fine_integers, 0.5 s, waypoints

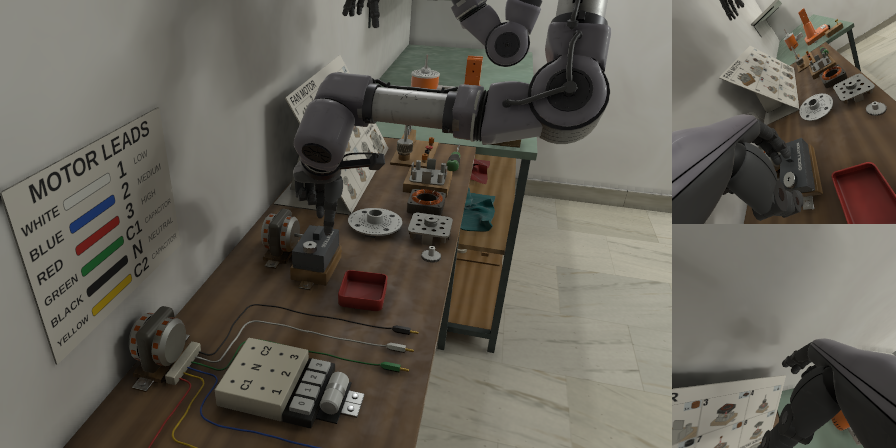R 463 -203 391, 13 1 -99, 73 -67 9, 96, tips 15 -12 123, 26 105 124, 5 106 125, -16 106 122, -40 102 103. L 379 363 146, 2 1 -100, -36 93 0, 44, tips 15 -17 124, 23 -76 126, 5 -76 125, -11 -40 66, -27 -38 59. Base. Camera 126 1180 619, 24 -84 -49, -96 -28 0
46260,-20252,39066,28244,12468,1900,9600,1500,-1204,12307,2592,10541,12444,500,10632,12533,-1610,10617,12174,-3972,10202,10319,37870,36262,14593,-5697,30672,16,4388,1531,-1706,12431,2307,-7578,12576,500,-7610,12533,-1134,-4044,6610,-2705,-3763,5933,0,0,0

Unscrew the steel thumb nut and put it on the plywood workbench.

46274,-20246,39050,28262,12481,1900,9600,1499,-1202,12307,2592,10539,12445,500,10631,12533,-1610,10615,12175,-3972,10200,10320,40565,35153,11967,8556,30155,79,2853,1582,-2994,12283,2222,-6556,12476,500,-6659,12434,-1124,-4045,6506,-2692,-3766,5879,1,5,0
